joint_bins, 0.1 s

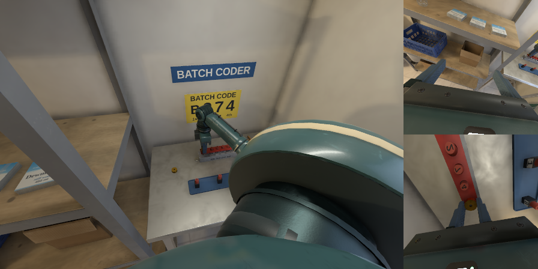R joints 17 41 4 86 39 -106 125, 427 -472 73, 0 0 -100, -76 65 0, 27. L joints -25 35 75 141 -77 90 -17, 283 373 352, 76 -41 -49, -47 -88 2, 110. Torso joints 506. Base. Head -49 39. Camera 86 -65 596, 51 -59 -63, -75 -66 0

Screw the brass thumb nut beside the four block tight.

129 126 130 127 125 127 138 45 128 128 128 128 128 128 128 255 128 128 128 128 128 128
